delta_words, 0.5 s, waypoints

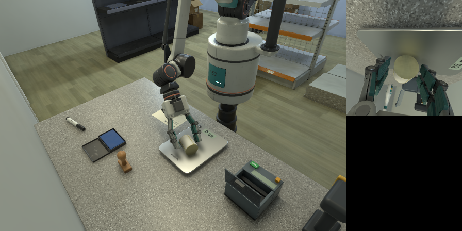R 10 571 570, 27 71 -65, 92 0 38, 70. Camera 625, -4 62 78, 100 7 0

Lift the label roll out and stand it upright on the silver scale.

R near 1 tipaway 0 close 57
